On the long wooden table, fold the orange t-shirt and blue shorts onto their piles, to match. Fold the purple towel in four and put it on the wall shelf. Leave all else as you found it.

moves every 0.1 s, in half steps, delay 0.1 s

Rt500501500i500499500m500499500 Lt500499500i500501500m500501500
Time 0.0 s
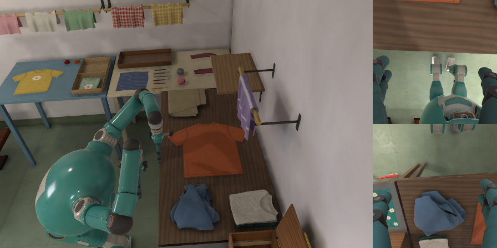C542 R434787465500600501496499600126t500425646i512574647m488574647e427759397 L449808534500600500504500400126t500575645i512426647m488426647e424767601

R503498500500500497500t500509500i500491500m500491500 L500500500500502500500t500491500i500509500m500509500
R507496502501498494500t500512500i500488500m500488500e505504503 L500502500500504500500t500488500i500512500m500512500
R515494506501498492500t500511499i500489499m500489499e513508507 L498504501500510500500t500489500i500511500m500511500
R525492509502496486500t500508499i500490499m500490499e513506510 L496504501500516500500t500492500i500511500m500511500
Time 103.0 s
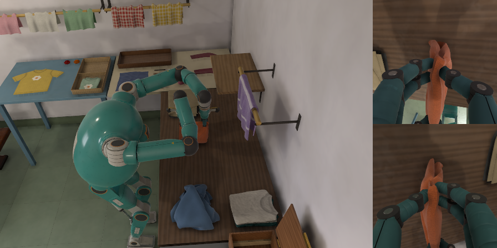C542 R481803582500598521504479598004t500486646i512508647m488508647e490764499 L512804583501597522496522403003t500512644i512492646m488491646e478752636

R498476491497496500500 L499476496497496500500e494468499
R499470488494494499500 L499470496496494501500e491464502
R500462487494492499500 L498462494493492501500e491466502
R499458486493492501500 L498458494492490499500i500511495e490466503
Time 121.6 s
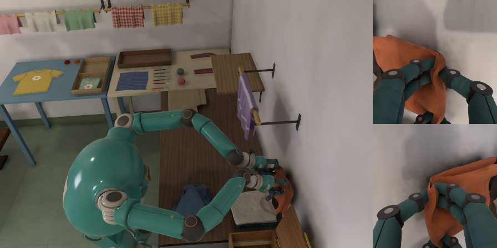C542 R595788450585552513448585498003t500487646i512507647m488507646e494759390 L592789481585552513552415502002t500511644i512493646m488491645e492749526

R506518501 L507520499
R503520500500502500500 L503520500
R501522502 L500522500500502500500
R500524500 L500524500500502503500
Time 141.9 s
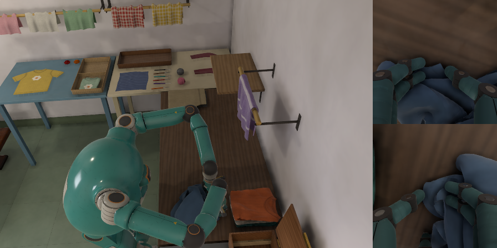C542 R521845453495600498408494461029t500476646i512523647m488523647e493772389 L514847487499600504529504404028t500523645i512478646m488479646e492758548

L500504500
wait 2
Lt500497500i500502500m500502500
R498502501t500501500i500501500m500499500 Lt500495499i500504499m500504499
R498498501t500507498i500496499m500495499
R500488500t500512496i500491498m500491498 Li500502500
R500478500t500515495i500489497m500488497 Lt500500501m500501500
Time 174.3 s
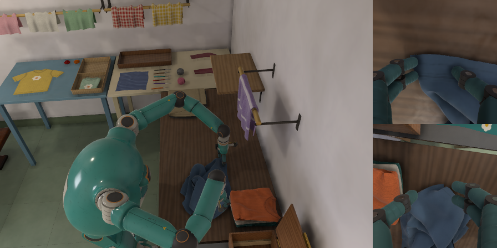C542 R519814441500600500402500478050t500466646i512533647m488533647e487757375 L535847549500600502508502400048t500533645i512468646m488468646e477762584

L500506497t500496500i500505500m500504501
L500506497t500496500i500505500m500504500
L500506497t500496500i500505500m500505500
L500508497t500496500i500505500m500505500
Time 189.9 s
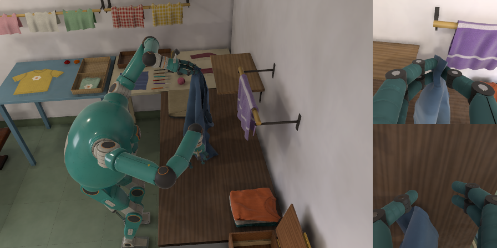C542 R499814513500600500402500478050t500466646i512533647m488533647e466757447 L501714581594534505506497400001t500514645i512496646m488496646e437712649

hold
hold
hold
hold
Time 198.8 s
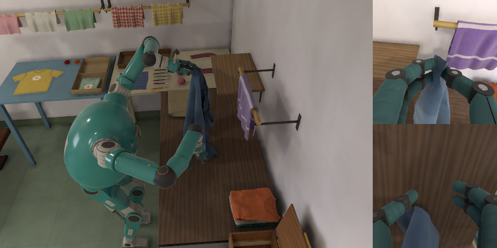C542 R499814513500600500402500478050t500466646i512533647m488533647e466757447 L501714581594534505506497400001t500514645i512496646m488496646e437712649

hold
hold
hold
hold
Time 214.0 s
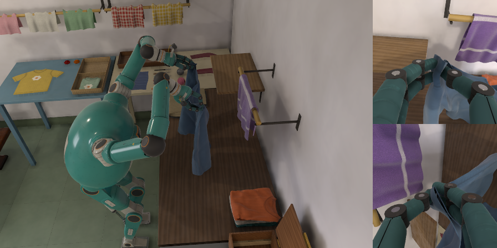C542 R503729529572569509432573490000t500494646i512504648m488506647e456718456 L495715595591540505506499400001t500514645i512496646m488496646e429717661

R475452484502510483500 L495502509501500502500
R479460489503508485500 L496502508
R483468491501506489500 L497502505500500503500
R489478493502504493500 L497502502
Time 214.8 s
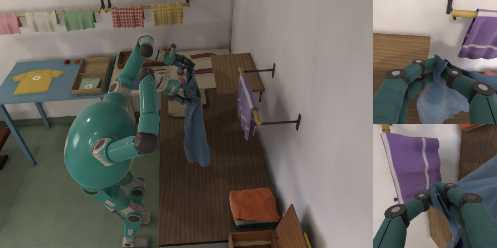C542 R497716524582558504442582497000t500494646i512504648m488506647e452714455 L494716597590542505505500400001t500514645i512496646m488496646e428718662

L500500500
R498500501
hold
hold
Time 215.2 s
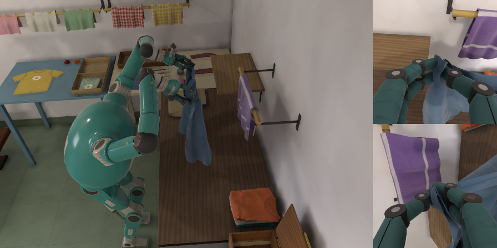C542 R497717525582558504442582497000t500494646i512504648m488506647e452714455 L494716597590542505505500400001t500514645i512496646m488496646e428718662

hold
hold
hold
hold
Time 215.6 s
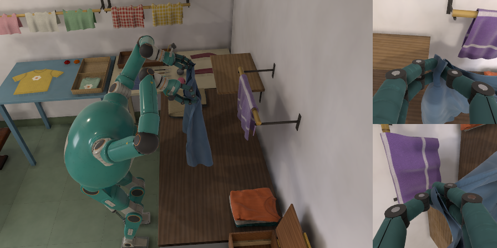C542 R497717525582558504442582497000t500494646i512504648m488506647e452714455 L494716597590542505505500400001t500514645i512496646m488496646e428718662

hold
hold
hold
hold
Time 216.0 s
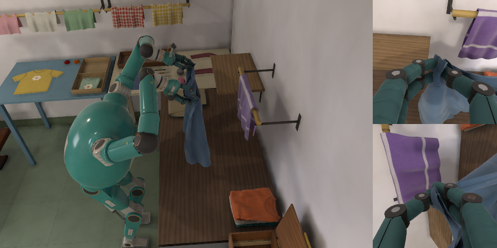C542 R497717525582558504442582497000t500494646i512504648m488506647e452714455 L494716597590542505505500400001t500514645i512496646m488496646e428718662

hold
hold
hold
hold
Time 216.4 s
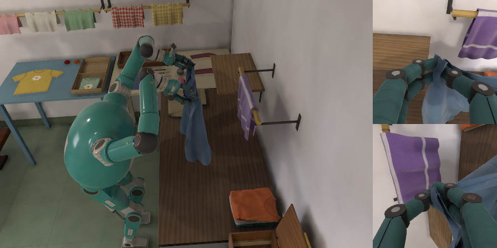C542 R497717525582558504442582497000t500494646i512504648m488506647e452714455 L494716597590542505505500400001t500514645i512496646m488496646e428718662

hold
hold
hold
hold
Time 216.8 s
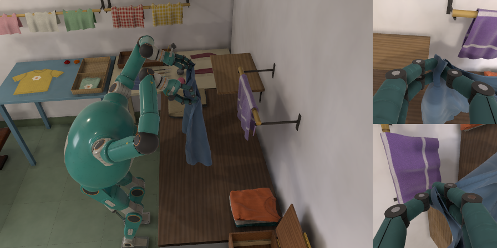C542 R497717525582558504442582497000t500494646i512504648m488506647e452714455 L494716597590542505505500400001t500514645i512496646m488496646e428718662

hold
hold
hold
hold
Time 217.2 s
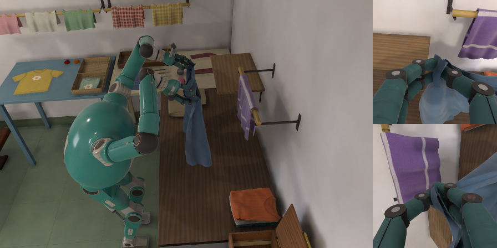C542 R497717525582558504442582497000t500494646i512504648m488507647e452714455 L494716597590542505505500400001t500514645i512496646m488496646e428718662

hold
hold
hold
hold
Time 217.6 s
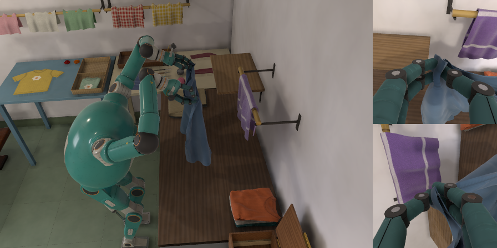C542 R497717525582558504442582497000t500494646i512504648m488507647e452714455 L494716597590542505505500400001t500514645i512496646m488496646e428718662

hold
hold
hold
hold
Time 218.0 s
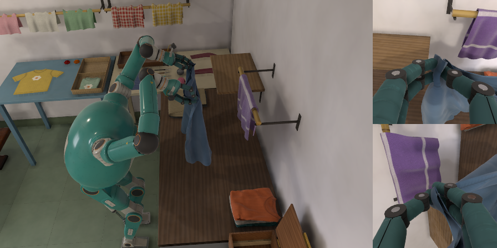C542 R497717525582558504442582497000t500494646i512504648m488507647e452714455 L494716597590542505505500400001t500514645i512496646m488496646e428718662

hold
hold
hold
hold
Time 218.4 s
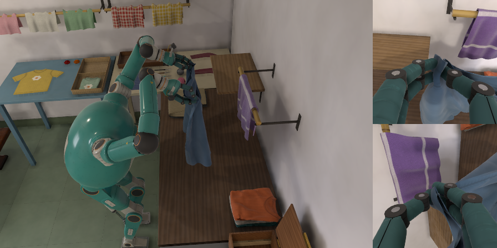C542 R497717525582558504442582497000t500494646i512504648m488507647e452714455 L494716597590542505505500400001t500514645i512496646m488496646e428718662

hold
hold
hold
hold
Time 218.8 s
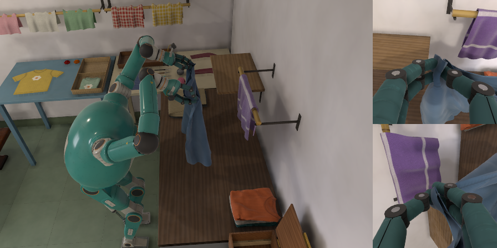C542 R497717525582558504442582497000t500494646i512504648m488507647e452714455 L494716597590542505505500400001t500514645i512496646m488496646e428718662

hold
hold
hold
hold
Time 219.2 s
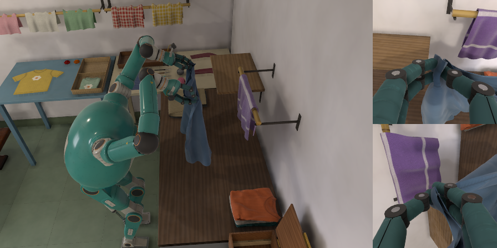C542 R497717525582558504442582497000t500494646i512504648m488507647e452714455 L494716597590542505505500400001t500514645i512496646m488496646e428718662

hold
hold
hold
hold
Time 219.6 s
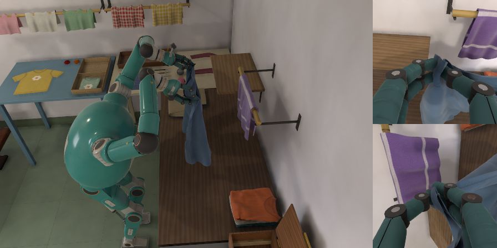C542 R497717525582558504442582497000t500494646i512504648m488507647e452714455 L494716597590542505505500400001t500514645i512496646m488496646e428718662

hold
hold
hold
hold
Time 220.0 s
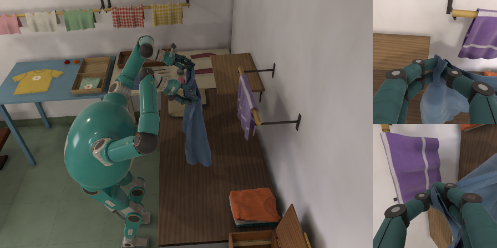C542 R497717525582558504442582497000t500494646i512504648m488507647e452714455 L494716597590542505505500400001t500514645i512496646m488496646e428718662

hold
hold
hold
hold
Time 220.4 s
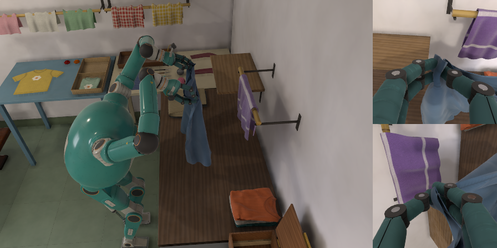C542 R497717525582558504442582497000t500494646i512504648m488507647e452714455 L494716597590542505505500400001t500514645i512496646m488496646e428718662

hold
hold
hold
hold
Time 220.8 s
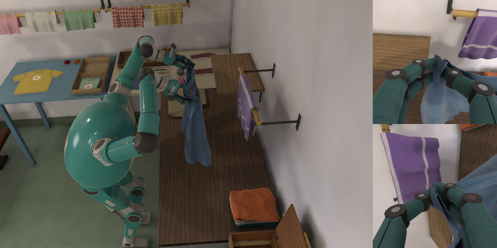C542 R497717525582558504442582497000t500494646i512504648m488507647e452714455 L494716597590542505505500400001t500514645i512496646m488496646e428718662

hold
hold
hold
hold
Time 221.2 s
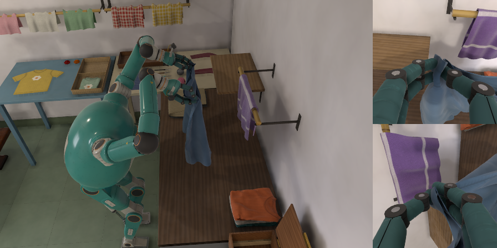C542 R497717525582558504442582497000t500494646i512504648m488507647e452714455 L494716597590542505505500400001t500514645i512496646m488496646e428718662

hold
hold
hold
hold
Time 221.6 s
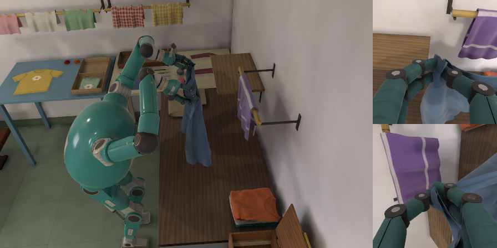C542 R497717525582558504442582497000t500494646i512504648m488507647e452714455 L494716597590542505505500400001t500514645i512496646m488496646e428718662

hold
hold
hold
hold
hold
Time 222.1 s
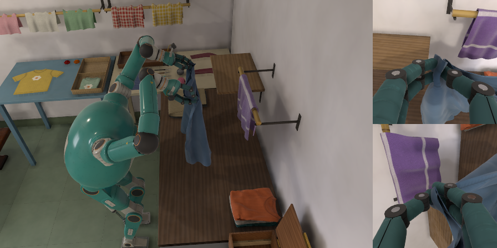C542 R497717525582558504442582497000t500494646i512504648m488507647e452714455 L494716597590542505505500400001t500514645i512496646m488496646e428718662

hold
hold
hold
hold
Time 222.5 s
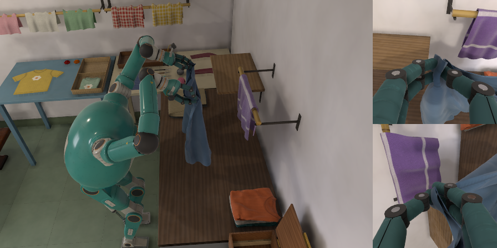C542 R497717525582558504442582497000t500494646i512504648m488507647e452714455 L494716597590542505505500400001t500514645i512496646m488496646e428718662

hold
B498500500
B491500500
B481501500
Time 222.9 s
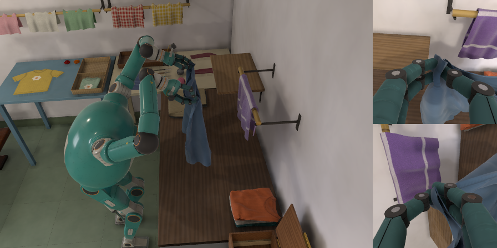C542 R497717525581558504442582497000t500494646i512504648m488507647e450714455 L493717597590543505505500400001t500514645i512496646m488496646e426718662

B469501500
B458501501
B448501501
B442502501
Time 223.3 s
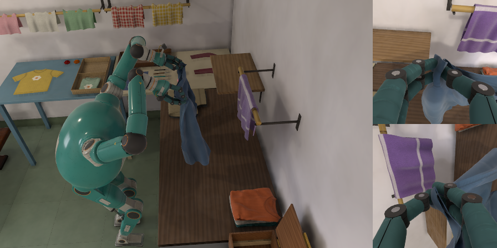C542 R479717525581558504442582497000t500494646i512504648m488507647e433714455 L476717597590543505506500400001t500514645i512496646m488496646e409718662

B438502500
B435502500
B435502501
B436502501
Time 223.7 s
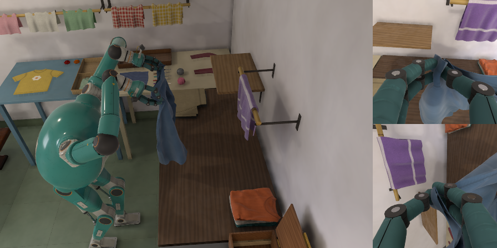C542 R451717524582558504442582497000t500494646i512504648m488507647e405714455 L447717597590542505506500400001t500514645i512496646m488496646e381718662

B441502501
B446502500
B454502500
B464501500
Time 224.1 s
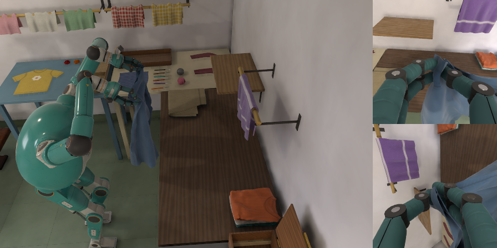C542 R429716524582558505443582497000t500494646i512504648m488507647e387714455 L425716597591542505506500400001t500514645i512496646m488496646e362718662

B474501501
B485501500
hold
hold
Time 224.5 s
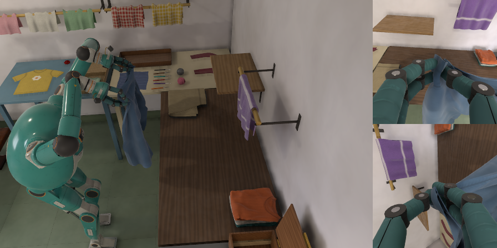C542 R419716524582557505443582497000t500494646i512504648m488507647e375714455 L415716597591542505506500400001t500514645i512496646m488496646e350718662

hold
hold
hold
hold
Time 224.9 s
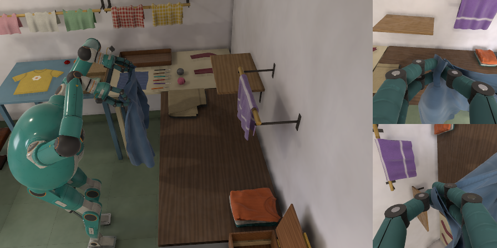C542 R420716524582558505442582497000t500494646i512504648m488507647e375714455 L416716597590542505506500400001t500514645i512496646m488496646e350718662

hold
hold
hold
R500500500
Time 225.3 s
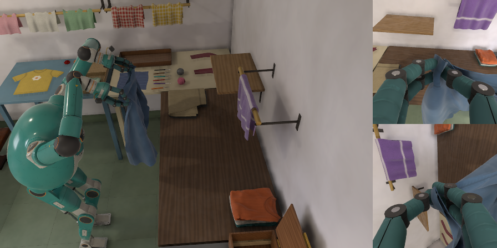C542 R420717524582558505442582497000t500494646i512504648m488507647e375714455 L416716597590542505506500400001t500514645i512496646m488496646e350718662

R503510500e512516503 L503508500e514516499
R506524501500500503500e526538507 L506524501500500503500e533540497
R507538499e535556513 L508540501e543560497
R503544500e535564513 L504546502e545568496
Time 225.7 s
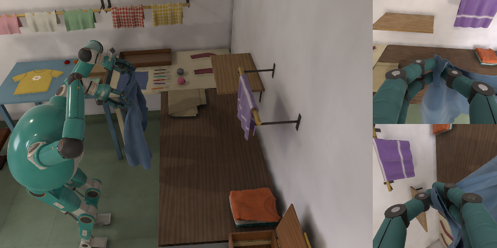C542 R421722524581559504441581497000t500494646i512504648m488507647e379721456 L417722597590544505506500400001t500514645i512496646m488496646e356725661

R498550501e531564511 L500550500e542568495
R497548500e527560509 L497550500e535564496
R497542500e523554510 L497542500e529558495
R498538501e517548509 L498536501e525552493
